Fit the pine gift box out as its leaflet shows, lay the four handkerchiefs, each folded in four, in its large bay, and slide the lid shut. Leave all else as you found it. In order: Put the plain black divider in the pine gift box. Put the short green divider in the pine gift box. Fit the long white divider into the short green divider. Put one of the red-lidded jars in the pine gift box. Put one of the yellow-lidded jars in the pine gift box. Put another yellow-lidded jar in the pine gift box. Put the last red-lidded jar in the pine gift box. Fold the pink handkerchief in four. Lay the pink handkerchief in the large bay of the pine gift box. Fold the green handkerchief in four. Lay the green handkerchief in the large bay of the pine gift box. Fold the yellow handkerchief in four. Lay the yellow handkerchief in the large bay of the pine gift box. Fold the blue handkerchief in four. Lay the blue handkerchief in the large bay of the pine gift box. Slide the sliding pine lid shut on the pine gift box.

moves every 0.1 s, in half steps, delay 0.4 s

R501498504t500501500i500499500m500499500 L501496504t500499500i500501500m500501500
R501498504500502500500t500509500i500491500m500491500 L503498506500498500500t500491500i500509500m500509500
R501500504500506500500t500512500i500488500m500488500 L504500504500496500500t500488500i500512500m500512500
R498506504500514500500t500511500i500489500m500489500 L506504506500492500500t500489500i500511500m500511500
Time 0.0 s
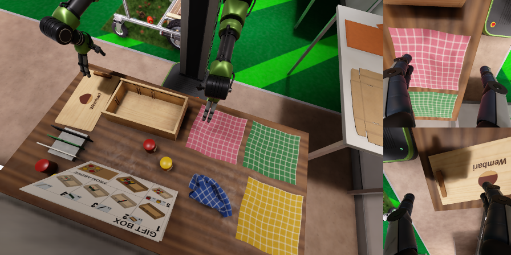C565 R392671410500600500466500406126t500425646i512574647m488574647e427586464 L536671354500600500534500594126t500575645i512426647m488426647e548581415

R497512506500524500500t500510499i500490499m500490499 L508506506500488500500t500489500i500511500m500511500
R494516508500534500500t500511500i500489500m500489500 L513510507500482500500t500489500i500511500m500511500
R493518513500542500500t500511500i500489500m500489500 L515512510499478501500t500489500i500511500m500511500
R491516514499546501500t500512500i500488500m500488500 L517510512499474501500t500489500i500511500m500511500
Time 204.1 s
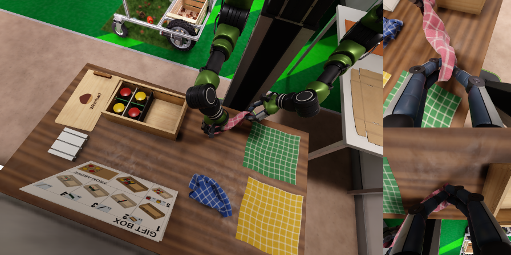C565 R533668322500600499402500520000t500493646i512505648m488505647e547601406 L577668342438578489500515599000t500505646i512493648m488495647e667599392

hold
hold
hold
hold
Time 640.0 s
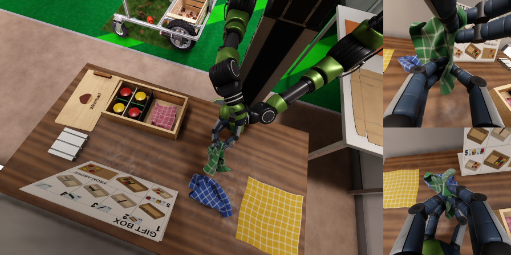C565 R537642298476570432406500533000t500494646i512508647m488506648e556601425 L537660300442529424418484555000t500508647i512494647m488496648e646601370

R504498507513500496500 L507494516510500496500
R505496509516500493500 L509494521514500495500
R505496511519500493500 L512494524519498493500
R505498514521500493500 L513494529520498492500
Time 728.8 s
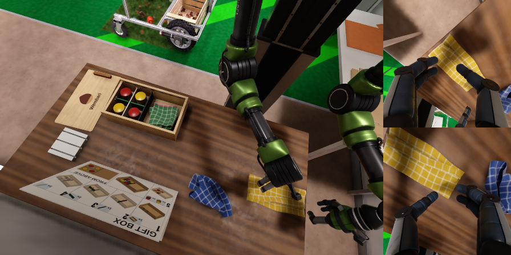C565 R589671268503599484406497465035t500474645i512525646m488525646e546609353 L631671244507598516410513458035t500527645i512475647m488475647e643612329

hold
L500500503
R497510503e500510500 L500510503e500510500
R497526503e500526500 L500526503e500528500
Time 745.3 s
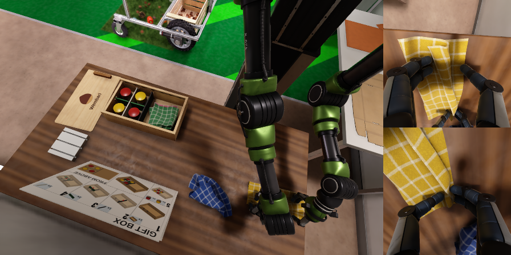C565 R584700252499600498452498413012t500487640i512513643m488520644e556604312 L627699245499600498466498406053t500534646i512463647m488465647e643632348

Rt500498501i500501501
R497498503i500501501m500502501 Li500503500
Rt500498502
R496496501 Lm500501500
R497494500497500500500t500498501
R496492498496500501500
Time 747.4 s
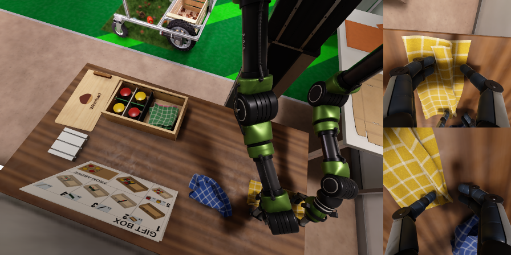C565 R584697249497600491452491413042t500470645i512529646m488529646e556609316 L627699245499600498466498406049t500534646i512467647m488467647e643632348

R500498497494500503500 Li500499500
R502496493490500504500 Lm500499500
R503496489487500504500
R505494485484500504500
R503494483484500504500
R502496482487500504500
R500498480490500504500
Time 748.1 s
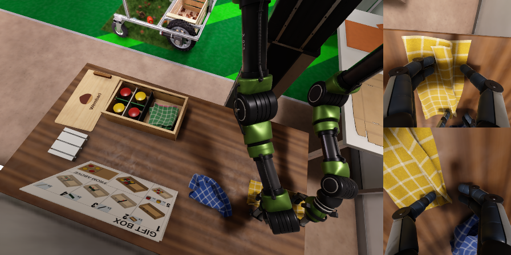C565 R584697248496599489452488413042t500470645i512529646m488529646e556609317 L627699245499600498466498406049t500534646i512467646m488467647e643632348

R502498479491500503500
R502496479493500501500
R502496479493500501500
R500496480494500503500
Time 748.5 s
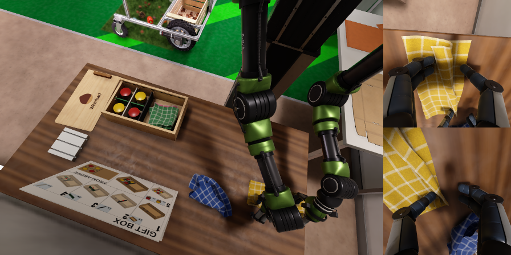C565 R584697245493598481453480414042t500470645i512529646m488529646e556611320 L627699245499600498466498406050t500534646i512467646m488467646e643632348

R500498483494500503500 Li500499501
R499498487
hold
R500498497497500500500
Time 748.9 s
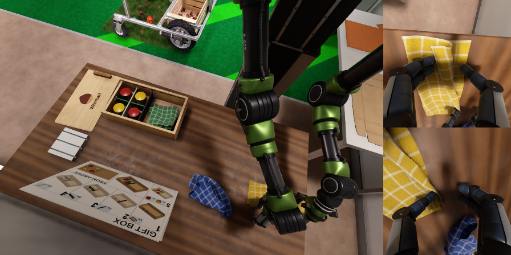C565 R585696241492597477453476415042t500470645i512529646m488529646e557609317 L627699245499600498466498406050t500534646i512467646m488467646e643632348

R499498501
hold
hold
hold
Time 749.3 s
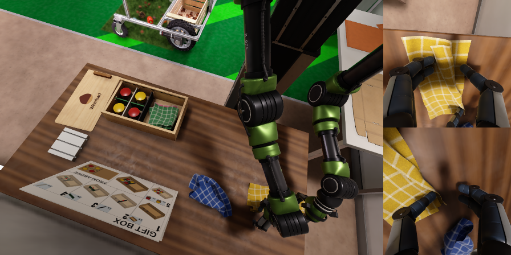C565 R585696238491596475453473416042t500470645i512529646m488529646e558607315 L627699245499600498466498406050t500534646i512467647m488467646e643632348

R500500503503500500500
R500502506 Li500498500
R501502507507498499500
R501504510509496497500
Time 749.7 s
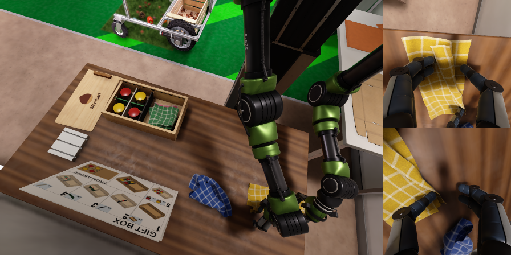C565 R585696238491596474453473416042t500470645i512529646m488529646e558607315 L627699245499600498466498406050t500534646i512467647m488467646e643632348

R501502513510494496500
R501502518511494497500 Li500499500
R501500521511494497500
R502500523511494497500
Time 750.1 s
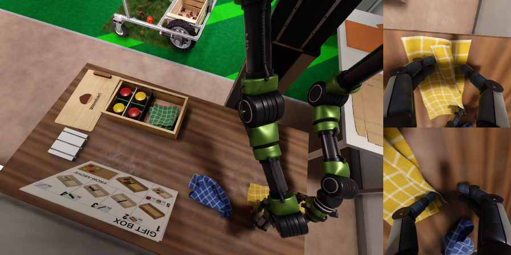C565 R585697239491597476454475415042t500470645i512529646m488529646e558606314 L627699245499600498466498406050t500534646i512467647m488467646e643632348

R502500523511494497500
R502500520509494497500 Li500499500
R501500518509494497500
R501500516
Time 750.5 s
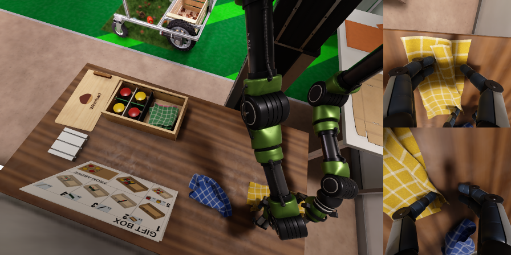C565 R585697241493598482456481412042t500470645i512529646m488529646e559602311 L627699245499600498466498406050t500534646i512467647m488467646e643632348

R500498511504498499500
hold
hold
hold
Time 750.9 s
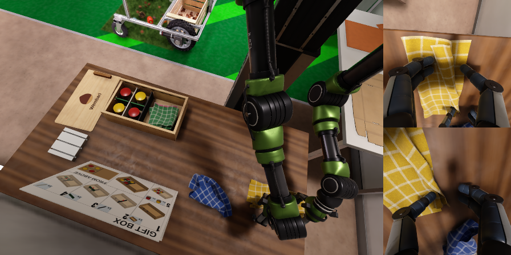C565 R586698244495599487459487410042t500470645i512529646m488529646e559601309 L627699245499600498466498406050t500534646i512467646m488467646e643632348

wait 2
R500496503 Lm500501500
R501494504500498500500t500503500i500497500m500497500
Ri500498500m500498500
R498494504t500509498i500493499m500493499
Rt500502500i500499500m500499500
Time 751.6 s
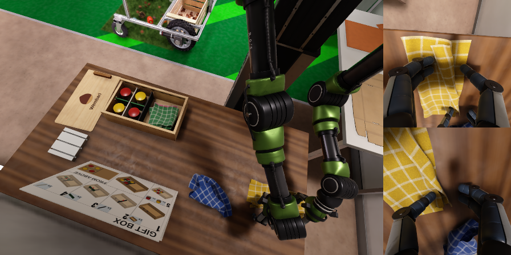C565 R586698245496599489459488409042t500470645i512529646m488529646e560600309 L627699245499600498466498406050t500534646i512467646m488467646e643632348

Rt500509498i500493499m500493499
R498498504t500497501i500501501m500501501
Rt500497501
Rt500499501i500501500m500500501
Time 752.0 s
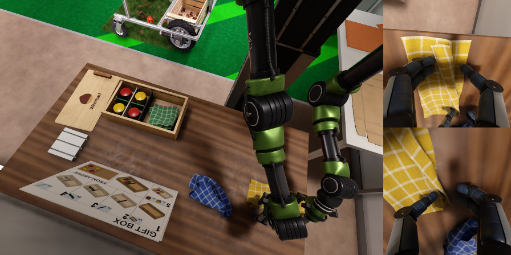C565 R586697245496599489460488409033t500475644i512525646m488525646e560600309 L627699245499600498466498406050t500534646i512467646m488467646e643632348

Rt500508499i500494499m500494499
Rt500502500i500498500m500497500
Rt500509497i500492498m500492497 Li500500501
Rt500499501i500501501m500500501
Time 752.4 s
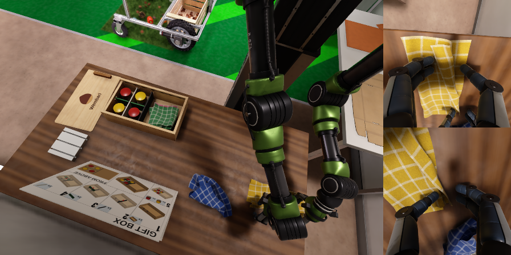C565 R586697245496599489460488409033t500475645i512525646m488524647e559601309 L627699245499600498466498406050t500534646i512467646m488467646e643632348

R499500501t500505499i500496499m500496499
Rt500497502i500500501m500501501
Rt500505499i500496499m500496499
R498498504t500497501i500501501m500501501 Li500499500
